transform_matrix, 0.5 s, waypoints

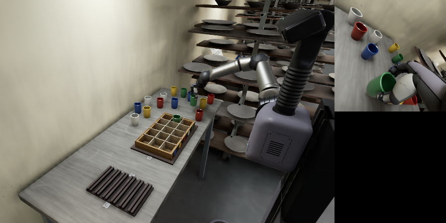R 517 -443 121, 0 0 -100, 71 -70 0, 42, tips 12 10 104, 20 64 106, 5 65 105, -9 35 47. Base. Camera 145 703 696, 38 -77 -50, -89 -46 4
matrix: 0.701 0.713 -0.001 0.517 0.713 -0.701 0.004 -0.443 0.002 -0.004 -1.000 0.121; gripper: 0.042; thumb: 0.012 0.010 0.104; index: 0.020 0.064 0.106; middle: 0.005 0.065 0.105; ring: -0.009 0.035 0.047
base: 0.000 0.000 0.000

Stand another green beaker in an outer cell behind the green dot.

matrix: 0.700 0.714 -0.004 0.499 0.714 -0.700 0.004 -0.339 0.000 -0.005 -1.000 0.150; gripper: 0.027; thumb: 0.013 0.023 0.103; index: 0.019 0.058 0.105; middle: 0.005 0.059 0.104; ring: -0.009 0.036 0.046
